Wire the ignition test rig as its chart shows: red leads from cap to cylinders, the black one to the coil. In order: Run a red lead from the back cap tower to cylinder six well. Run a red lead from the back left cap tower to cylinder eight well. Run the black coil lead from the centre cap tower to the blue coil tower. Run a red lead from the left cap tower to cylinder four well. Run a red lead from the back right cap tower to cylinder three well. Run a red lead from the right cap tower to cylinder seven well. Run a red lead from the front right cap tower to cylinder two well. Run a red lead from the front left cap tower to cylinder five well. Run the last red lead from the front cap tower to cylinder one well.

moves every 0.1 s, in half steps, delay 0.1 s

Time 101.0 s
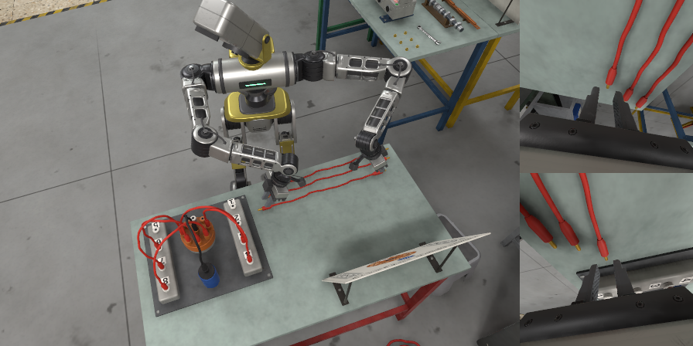C556 R484806428460591486531499405024e438739448 L595806463541591512470501595024e606736517

hold
hold
hold
hold
R500516500 L500516500
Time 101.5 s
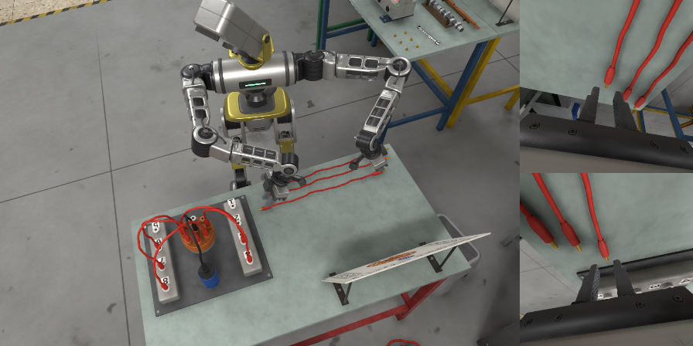C556 R483806427460591487530500405024e437739448 L595806461541590512470500595024e605735515

R500532502 L500534502
R500542502 L500542502500500502500
R500540500 L500540502
R500534500 L500534500
R502526502 L498526500
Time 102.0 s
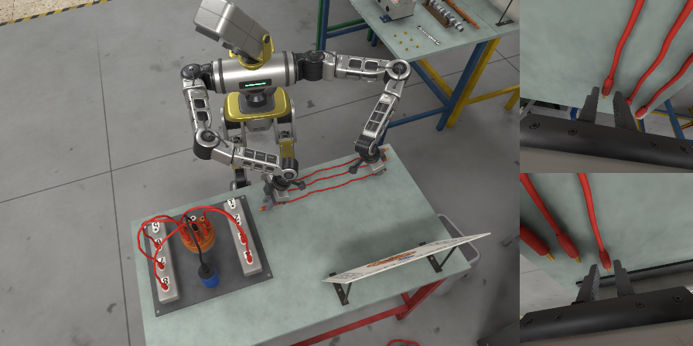C556 R483814427460591487530500405024e438743448 L595814462540591513470500595024e605737514

R502514500 L498512500500500500500
R500504500 L500504500
hold
hold
R500500500500500500476 L500500500500500500476
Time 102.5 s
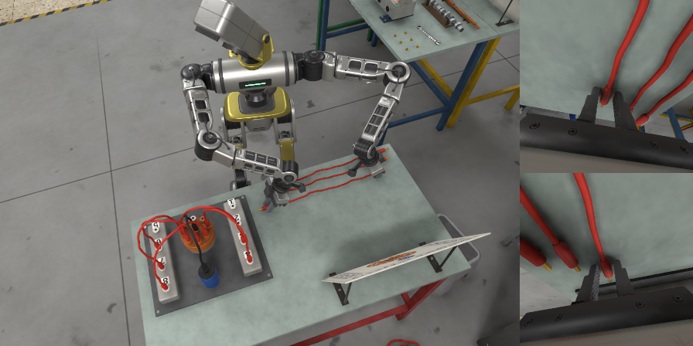C556 R483817427460591487530500405024e439745449 L594818462540591513470500595024e605738512

hold
hold
hold
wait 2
R500482500503500493500 L500482500497500507500
R500466500505500485500 L498466498495500515500
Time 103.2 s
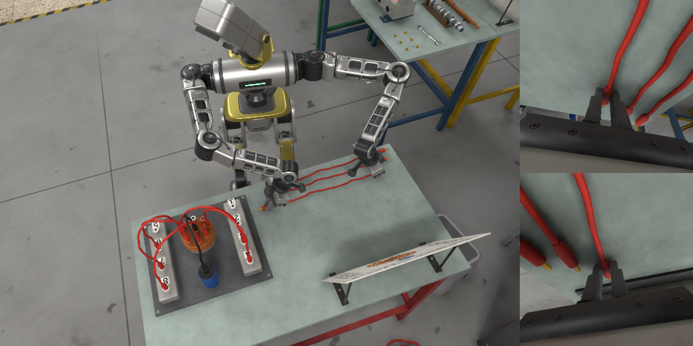C556 R484817427460591487530500405014e439745449 L594817462540591513470500595014e605738512

R500462500508500478500 L491462497494500521500
R498468498510500474500 L487468496492500526500
R493468497511500468500 L483468495489500532500
R489466498512500465500 L476466492488500537500
R483468495512500463500 L463468488488500537500
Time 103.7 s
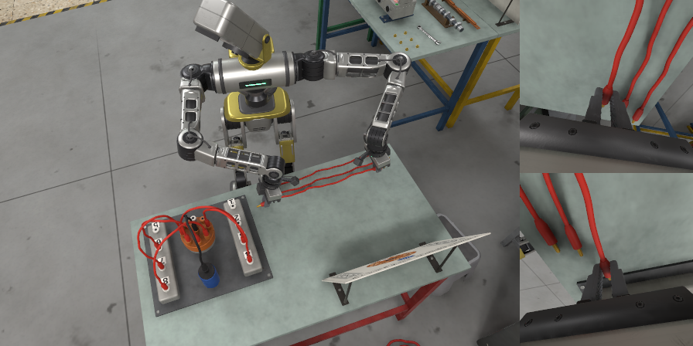C556 R483808427484598495530500405014e425741446 L591808461516598505470500595014e607737523

R479470494512502463500 L450468482488500537500
R470466493508506466500 L433462475488498535500
R466462494505510469500 L417458468487494531500
R462462494501514471500 L404456464487492529500
R460466493497518474500 L400458461486492527500
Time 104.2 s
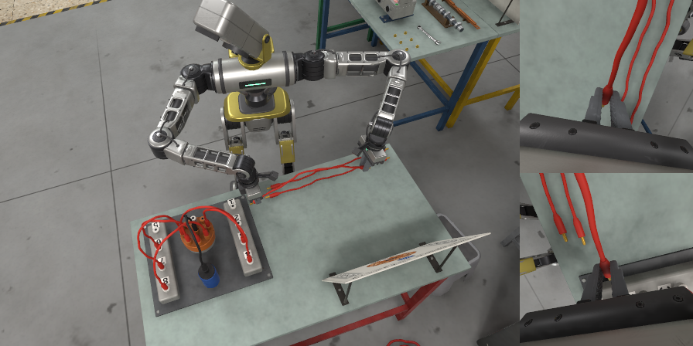C556 R475798425516599501525497403014e401741449 L574797455485599493467501594014e607736526

R458468491498520476500 L397462459488492524500e493484463
R454470490497518474500 L395466457488492524500
R451474488497518474500 L395470456486492525500
R449476487497520474500 L395474457486492525500
R445476485497522472500 L395478457486492525500
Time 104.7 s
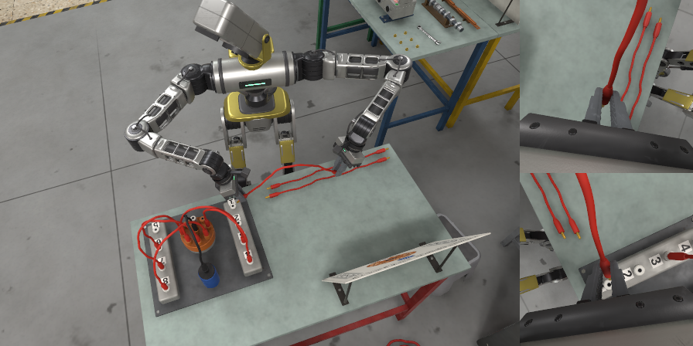C556 R461789422541591492503490401014e376742462 L542787442462590479459504591014e605733513

R440478482497522472500 L393482458486492525500e484494446
R436478481497520472500 L393486456486492527500e482492444
R431478478497520470500 L395488456486492527500e477496441
R426476474497522470500 L395492456484492525500e471502436
R422476473497522470500 L394496454484490525500e464506431
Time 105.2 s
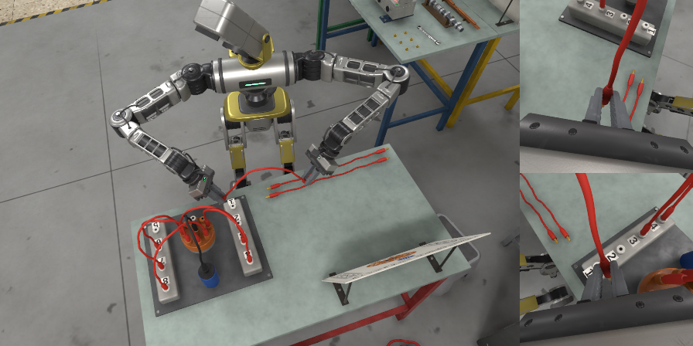C556 R445783418559578480482489402014e362744477 L516783432446577467452504588014e600732500

R418474474495522470500 L395498456486490525500e457512428
R414472472495522470500 L397500455486492525500e453522431
R409470469497522470500 L397502457484492525500e452538433
R407468470497522470500 L397504457484490525500
R409464467497522470500 L399506455486490525500
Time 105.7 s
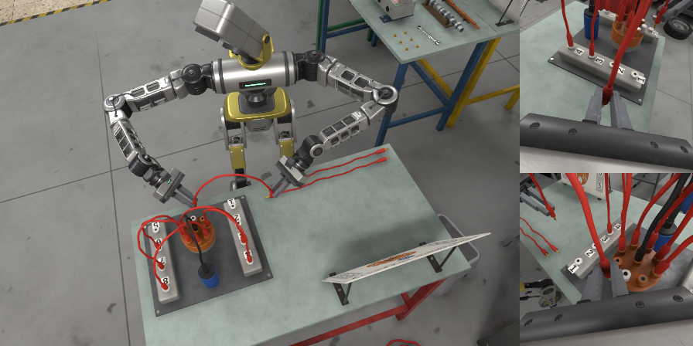C556 R419775409573556462457494410014e351742497 L484783420432556452443502582014e585740478

R417468468497520472500 L405512454488492522500
R454486468496516478500 L417518454489494518500
R494504467498510486500 L431526455492494512500e434560471
R523518470 L448530460e443534475
R534524474 L462528466e454522482
